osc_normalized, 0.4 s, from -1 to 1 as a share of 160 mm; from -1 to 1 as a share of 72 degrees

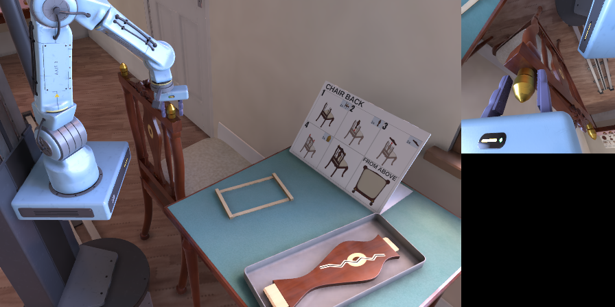R 349 138 980, 0 -1 -100, -98 -18 1, 44. Base. Camera 572 -908 1645, -1 78 -62, 100 1 0

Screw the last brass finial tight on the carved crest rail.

[0.058, -0.076, 0.000, 0.008, 0.005, 0.645, -0.23, 0.000, 0.000, 0.000]
